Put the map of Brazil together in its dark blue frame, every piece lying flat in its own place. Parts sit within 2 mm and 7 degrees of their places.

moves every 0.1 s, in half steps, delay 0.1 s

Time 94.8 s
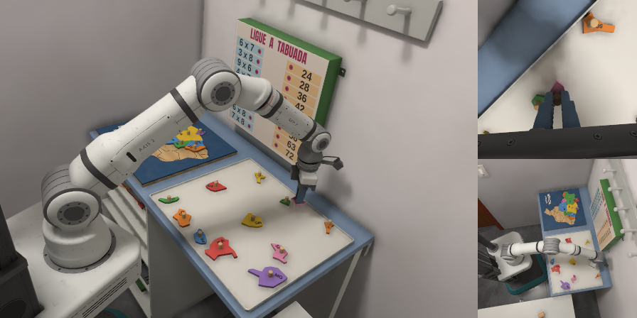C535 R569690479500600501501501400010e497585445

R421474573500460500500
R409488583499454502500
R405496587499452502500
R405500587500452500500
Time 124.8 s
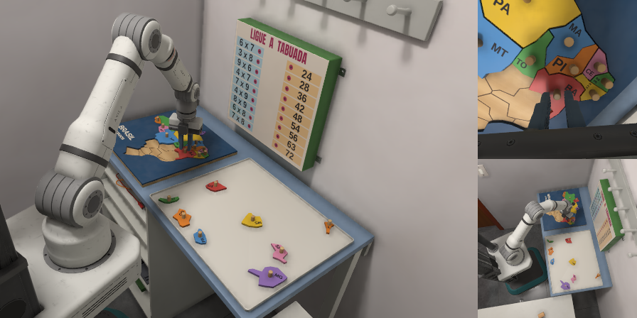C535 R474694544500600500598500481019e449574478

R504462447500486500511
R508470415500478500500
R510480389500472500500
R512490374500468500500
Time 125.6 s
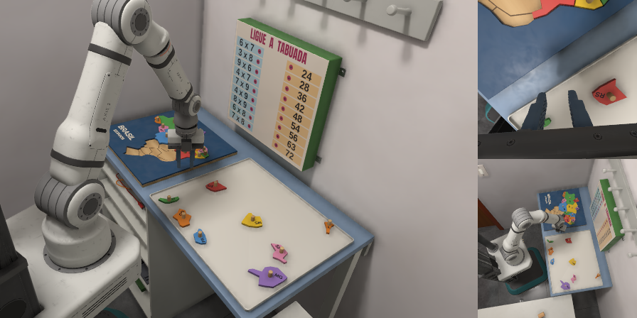C535 R478686502500600501598500518030e448556453

R513506368498466499500
R511514372500466500500
R510518378500468500500
R509520400498474499500
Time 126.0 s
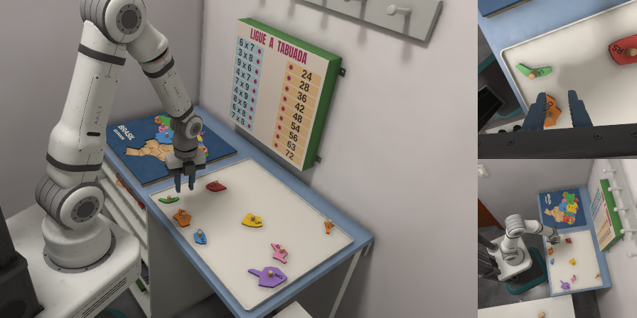C535 R481689474500600501591500542030e448551439

R507520429498482499500
R506516460498490499500
R502510483
R502504496498498499500
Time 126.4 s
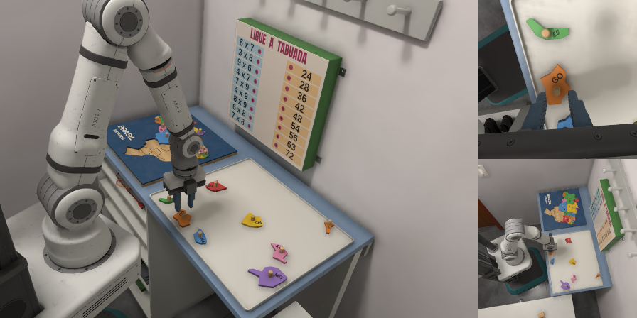C535 R482692460500600501585500552030e450550433

hold
hold
R500500500
R500502500
R500512500
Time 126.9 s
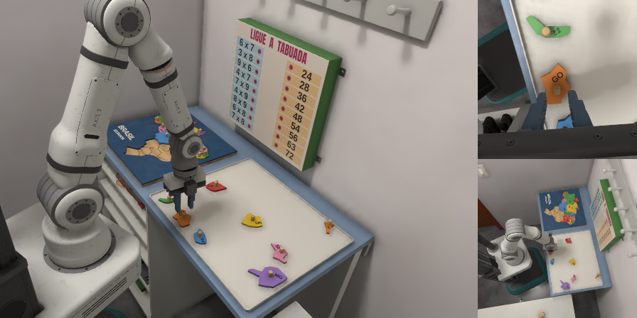C535 R482693460500600500585500553030e450550434

R498524499
R498532499
R500532500500500500470
R500522500
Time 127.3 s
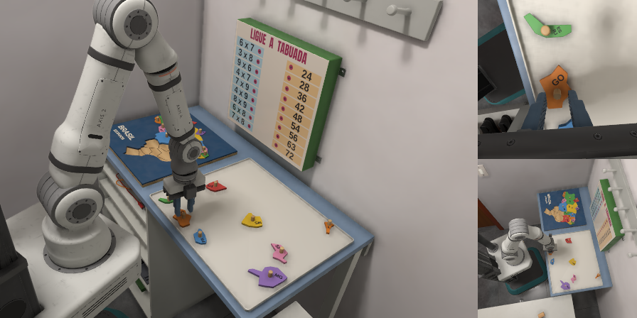C535 R482697460500600500585500553030e454553437

R500510500
hold
hold
hold
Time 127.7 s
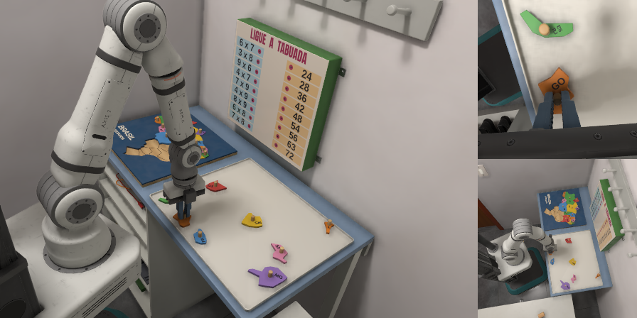C535 R482700460500600500585500553010e457554439

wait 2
R500492500
R500480500
R499466502
R499456506500504500500
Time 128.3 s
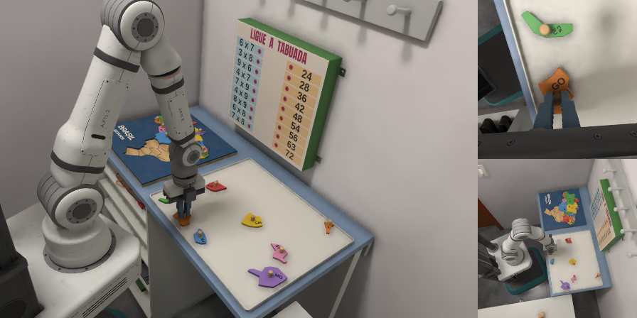C535 R482698460500600500585500553010e455553438

R495450527500518500500
R488452551500532500500
R479462580500552500500
R473476604500568500500
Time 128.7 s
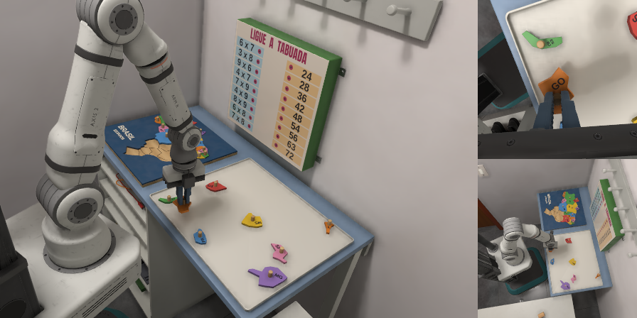C535 R481688466501600500591500542010e446549433

R467488619502578501500
R466496625502582501500
R465500627502582501500
R464502628502582501500
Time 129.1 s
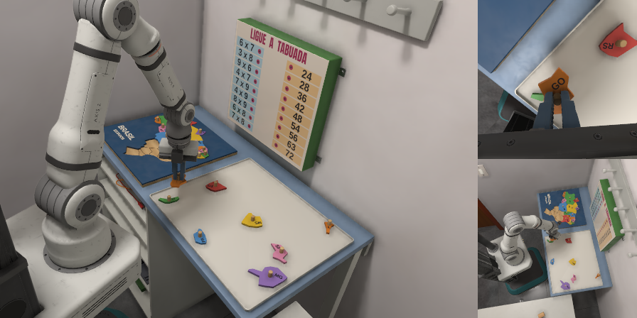C535 R474685490501600499599499488010e444551443

R464502628502584501500
R467502628502584501500
R467506628502584501500
R467510628502584501500
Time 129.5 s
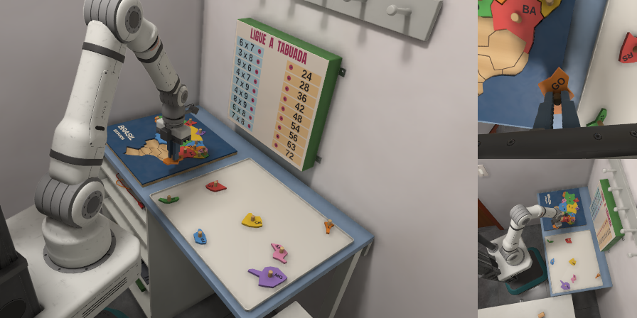C535 R466685517500600499575499433010e442558458

R466514625503582499500
R468518617503576499500
R473520595502562501500
R483520568502546501500
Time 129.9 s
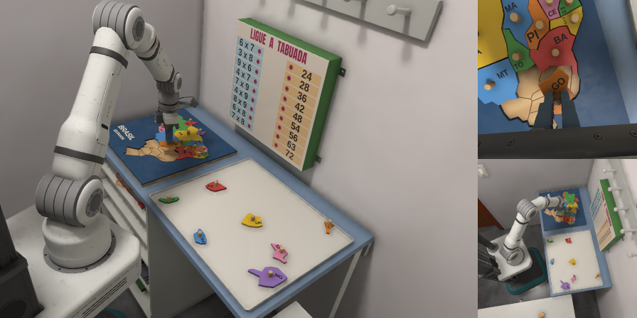C535 R459687543500600499525499403010e440568474

R492514539502526501500
R496510516502510501500
hold
hold
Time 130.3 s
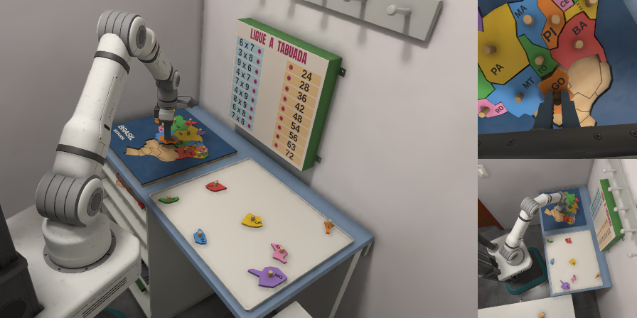C535 R456690553499600500503500400010e440574481

hold
R501506498
R501514498
R500524500
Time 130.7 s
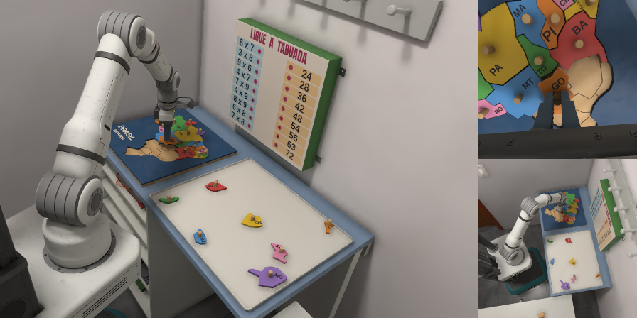C535 R456691552499600500503500400010e440574481

R500526500
R500522500
R500518500
R500514500
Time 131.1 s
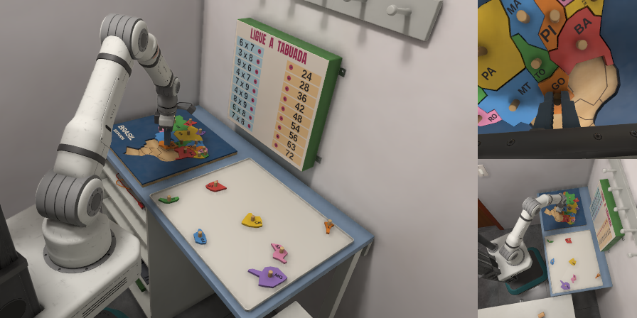C535 R456696553499600500503500400010e441577484

R500508500
R500502500
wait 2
R500500500500500500510
R500500500500500500509
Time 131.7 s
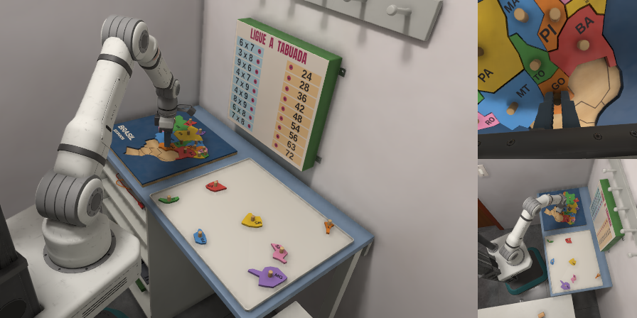C535 R456698553499600500503500400010e441578484

hold
hold
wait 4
R498494499
R499486497
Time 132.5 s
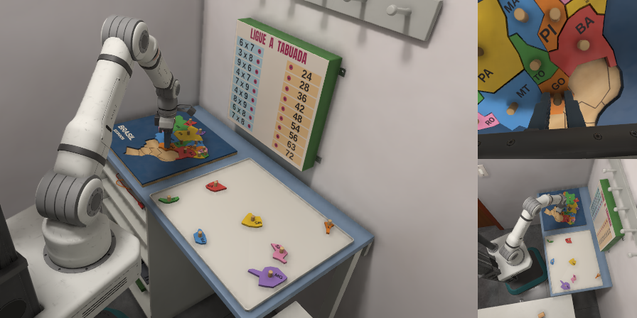C535 R456698553499600500503500400019e441578485

R501474498
R506464494
R514460478
R527462455500496500511
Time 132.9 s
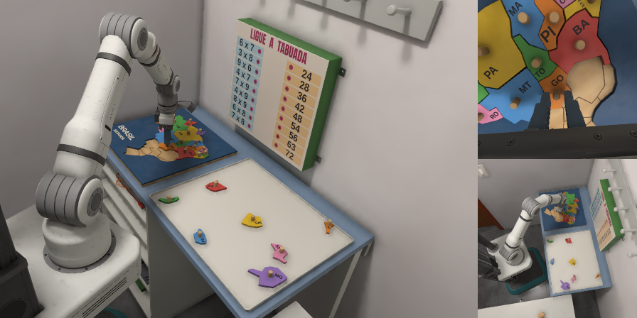C535 R457693552499600500503500400019e441575482

R544472428500494500500
R558480406500492500500
R565490394500490500500
R566496388498490499500
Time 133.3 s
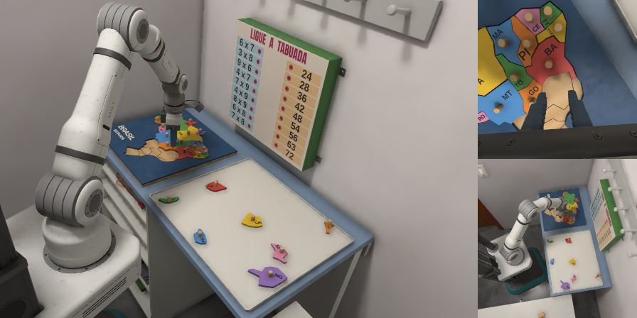C535 R465687538499600500507501400030e444567471

R568500389498492499500
R568498389498492499500
R569498387498490499500
R569500387498490499500
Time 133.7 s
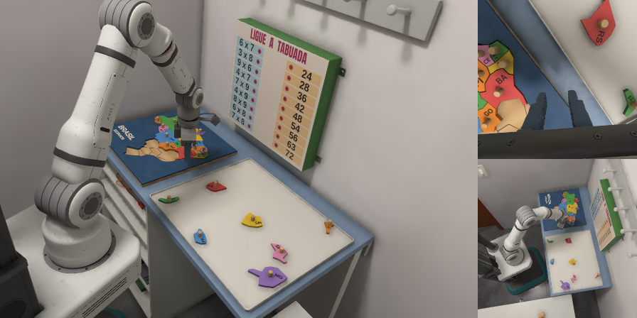C535 R480686514499600500513501401030e450560458

R568500389500490500500
R568500389500490500500
R569500387498490499500
R570500388498490499500
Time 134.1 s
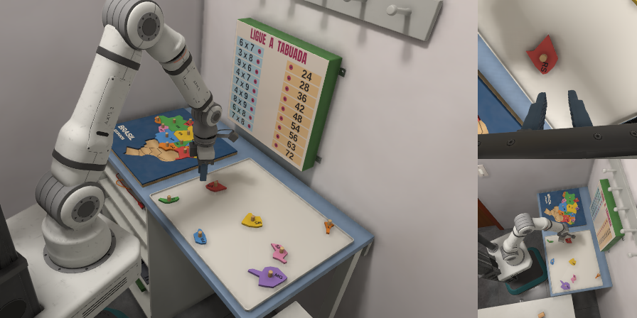C535 R494686490499600501521501402030e455556446

R569500390498490499500
R569500390498492499500
R570500388498492499500
R570500388498490499500
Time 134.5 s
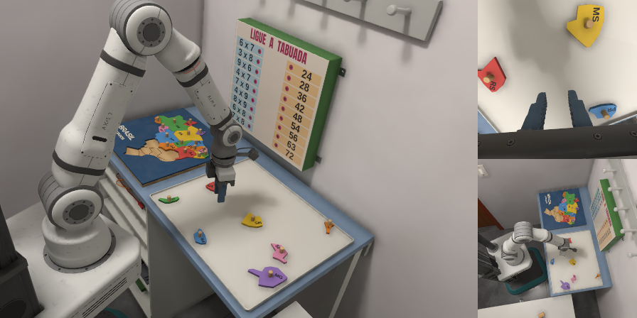C535 R509686466499600501527501404030e461555435

R570500388498490499500
R572500389498490499500
R572502389498490499500
R572506389498490499500
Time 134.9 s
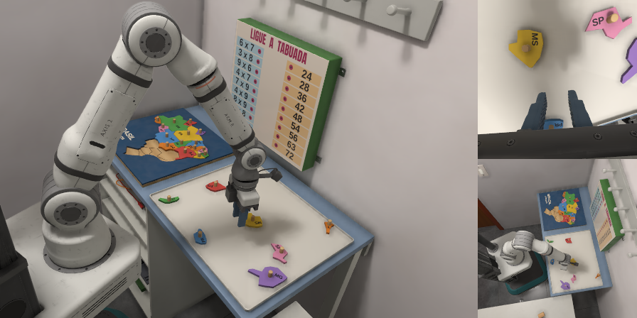C535 R524686442499600501534501406030e468556425

R568514391498492499500
R565520397498492499500
R555520416498492499500
R540520440
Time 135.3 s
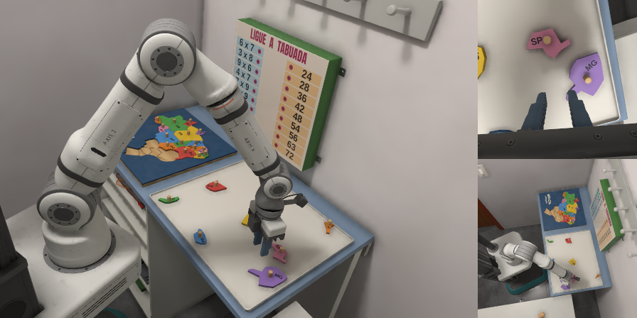C535 R538689419499600501540501409030e478560415

R523516467499498497500
R511510488
R504504497500500500500
hold
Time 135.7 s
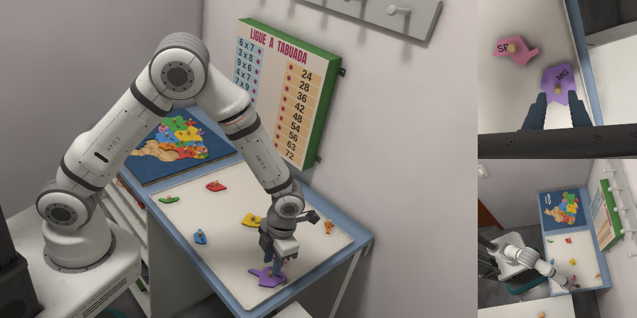C535 R544692411500600501543500410030e483563411

hold
hold
R502512501
R501524498
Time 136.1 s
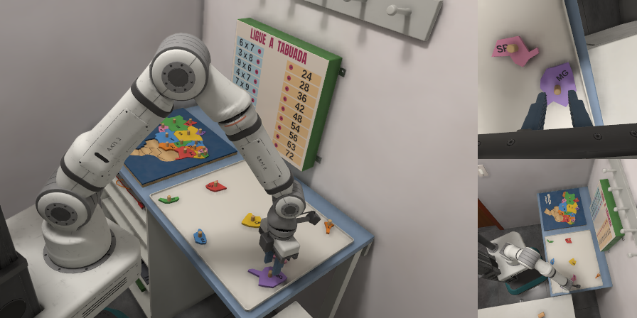C535 R544693411500600501543501410030e483564411

R500532500
R500532500500500500470
R500522500
R500510500
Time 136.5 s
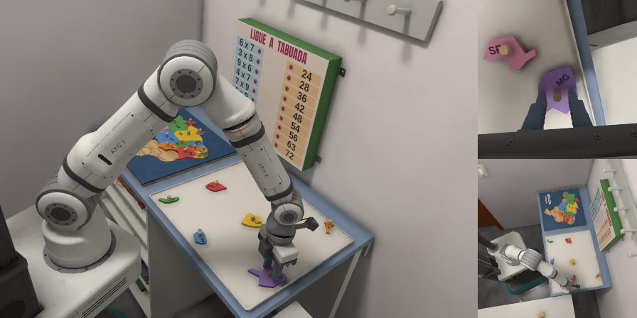C535 R544699411500600500543500410030e487567411

R500502500
hold
hold
hold
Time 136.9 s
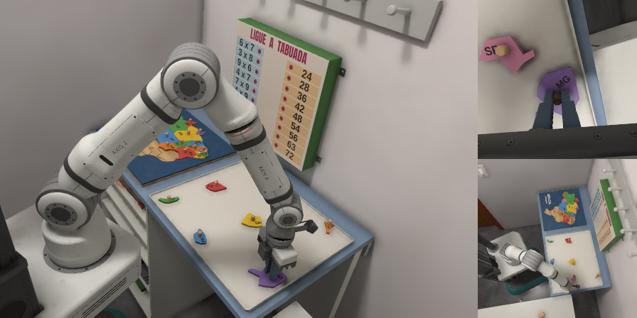C535 R544700411500600500543500410010e488567411

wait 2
R500492500
R500480500
R499466502
R494456506
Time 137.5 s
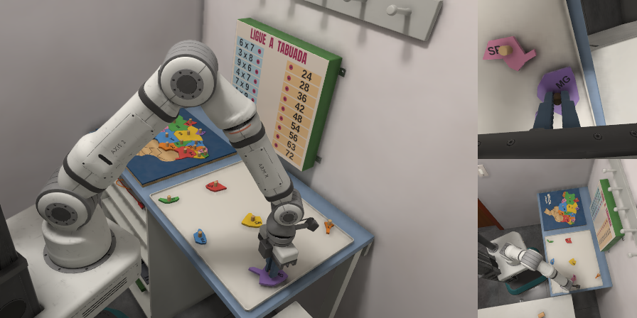C535 R544697411500600500543500410010e486566411

R485450524500502500500
R472452544500504500500
R454462571500506500500
R439476592500508500500
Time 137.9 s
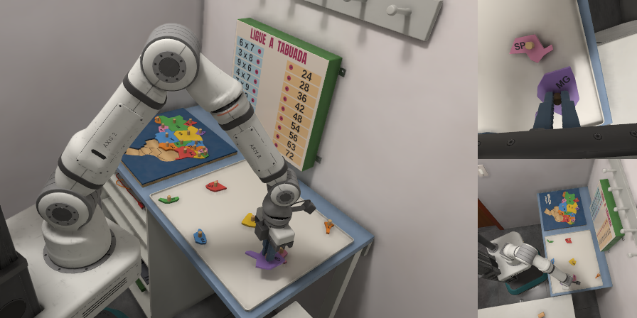C535 R540687417500600500541500409010e478560413

R431488606500510500500
R428496611502510501500
R428500611502510501500
R428500611502510501500
